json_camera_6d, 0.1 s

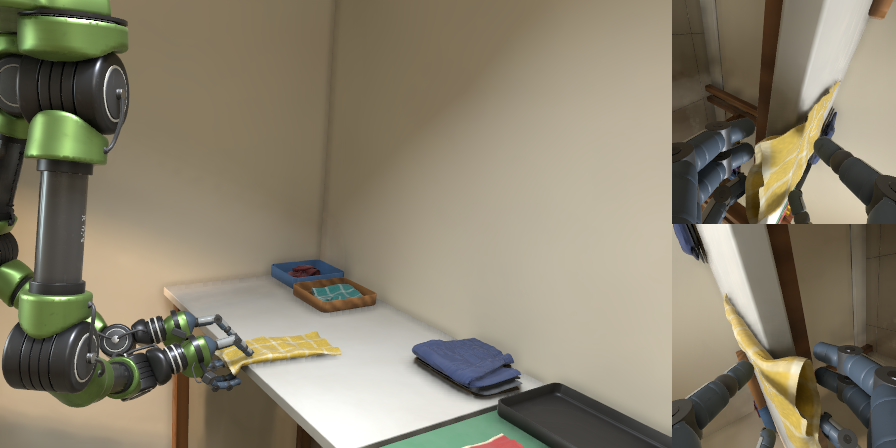R -211 310 1325, 68 33 66, -48 87 6, 49, tips 0 -34 145, 12 32 146, -12 33 146. L -257 288 1398, 86 42 30, 40 -91 13, 49, tips 0 34 145, 12 -32 147, -12 -32 147. Base. Camera 1376, 6 -98 -20
{"right": {"position": [-0.211, 0.310, 1.325], "rotation": [0.556, 0.361, -0.749, -0.483, 0.874, 0.063], "gripper": 0.049, "thumb": [0.000, -0.034, 0.145], "index": [0.012, 0.032, 0.146], "middle": [-0.012, 0.033, 0.146]}, "left": {"position": [-0.257, 0.288, 1.398], "rotation": [-0.325, -0.008, 0.946, 0.395, -0.910, 0.128], "gripper": 0.049, "thumb": [0.000, 0.034, 0.145], "index": [0.012, -0.032, 0.147], "middle": [-0.012, -0.032, 0.147]}, "base": [0.000, 0.000, 0.000]}

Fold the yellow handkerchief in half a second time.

{"right": {"position": [-0.212, 0.310, 1.325], "rotation": [0.556, 0.361, -0.749, -0.483, 0.874, 0.063], "gripper": 0.041, "thumb": [0.000, -0.029, 0.145], "index": [0.012, 0.027, 0.146], "middle": [-0.012, 0.029, 0.146]}, "left": {"position": [-0.257, 0.288, 1.398], "rotation": [-0.325, -0.008, 0.946, 0.395, -0.910, 0.128], "gripper": 0.040, "thumb": [0.000, 0.029, 0.145], "index": [0.012, -0.027, 0.147], "middle": [-0.012, -0.027, 0.147]}, "base": [0.000, 0.000, 0.000]}
